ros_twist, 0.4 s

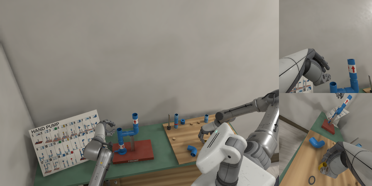R 505 -490 50, 0 0 -100, 69 72 0, 14, tips 16 37 135, 26 67 135, 7 67 136, -11 43 69. L 764 30 299, 25 -76 -59, -76 23 -61, 12, tips 16 -37 134, 26 -64 135, 6 -65 135, -11 -44 71. Base. Camera -209 504 1300, 67 -46 -58, -60 -80 -6

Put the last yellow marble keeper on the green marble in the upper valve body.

right_twist: {linear: {x: 0.004, y: 0.003, z: 0.033}, angular: {x: 0.00, y: 0.00, z: 0.00}}
right_gripper: {position: 0.001}
right_thumb: {thumb_x: 0.000, thumb_y: 0.000, thumb_z: 0.000}
right_index: {index_x: 0.001, index_y: 0.000, index_z: -0.002}
right_middle: {middle_x: 0.000, middle_y: 0.000, middle_z: 0.000}
right_ring: {ring_x: 0.000, ring_y: 0.001, ring_z: -0.004}
left_twist: {linear: {x: 0.000, y: 0.000, z: 0.000}, angular: {x: 0.00, y: 0.00, z: 0.00}}
left_gripper: {position: 0.012}
left_thumb: {thumb_x: 0.000, thumb_y: 0.000, thumb_z: 0.000}
left_index: {index_x: 0.000, index_y: 0.000, index_z: 0.000}
left_middle: {middle_x: 0.000, middle_y: 0.000, middle_z: 0.000}
left_ring: {ring_x: 0.000, ring_y: 0.000, ring_z: 0.000}
cmd_vel: {linear: {x: 0.000, y: 0.000}, angular: {z: 0.000}}
